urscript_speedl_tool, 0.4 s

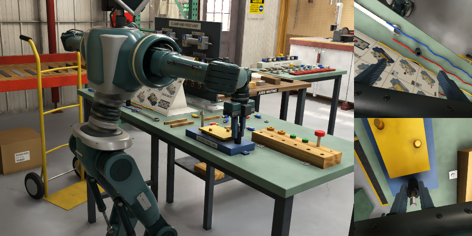R 231 442 1344, 2 100 -2, 81 0 59, 23. L -213 333 1930, 0 100 0, -81 0 58, 110. Base. Camera 506, 1 28 96, 100 -3 0

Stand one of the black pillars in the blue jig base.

speedl(in_tool([0.001, 0.000, 0.002, 0.01, -0.02, 0.00]), a=5) # right
rq_move(166) # right
speedl(in_tool([0.000, 0.000, 0.000, 0.00, 0.00, 0.00]), a=5) # left
rq_move(0) # left
set_base([0.000, 0.000, 0.000])
